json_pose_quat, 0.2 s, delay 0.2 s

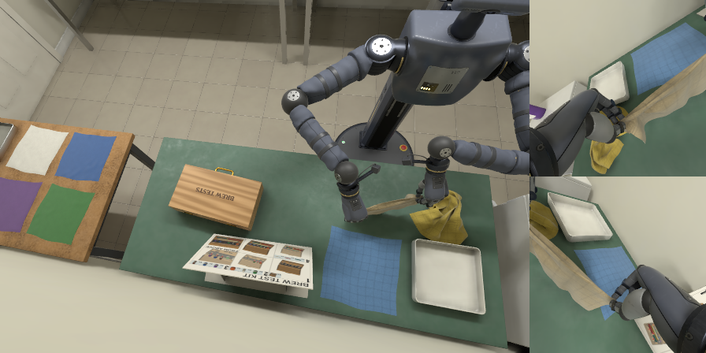R 589 -231 952, 0 0 -100, 86 52 0, 0, tips 15 37 124, 17 51 125, 7 45 62, -10 43 56, -22 42 51. L 492 -3 953, 0 0 -100, -97 -26 0, 0, tips 16 -40 123, 21 -55 125, 4 -55 125, -13 -50 121, -27 -52 109. Base. Camera 843 -423 1960, -33 -15 -93, -16 98 -10
{"right": {"position": [0.589, -0.231, 0.952], "rotation": [0.000, 0.492, 0.871, 0.000], "gripper": 0.000, "thumb": [0.015, 0.037, 0.124], "index": [0.017, 0.051, 0.125], "middle": [0.007, 0.045, 0.062], "ring": [-0.010, 0.043, 0.056], "little": [-0.022, 0.042, 0.051]}, "left": {"position": [0.492, -0.003, 0.953], "rotation": [0.000, -0.794, 0.608, -0.001], "gripper": 0.000, "thumb": [0.016, -0.040, 0.123], "index": [0.021, -0.055, 0.125], "middle": [0.004, -0.055, 0.125], "ring": [-0.013, -0.050, 0.121], "little": [-0.027, -0.052, 0.109]}, "base": [0.000, 0.000, 0.000]}

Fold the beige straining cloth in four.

{"right": {"position": [0.603, -0.227, 0.955], "rotation": [0.000, 0.466, 0.885, 0.000], "thumb": [0.016, 0.046, 0.121], "index": [0.018, 0.043, 0.122]}, "left": {"position": [0.489, -0.003, 0.955], "rotation": [-0.001, -0.812, 0.584, 0.000], "thumb": [0.016, -0.045, 0.121], "index": [0.021, -0.050, 0.124], "middle": [0.004, -0.054, 0.124]}}
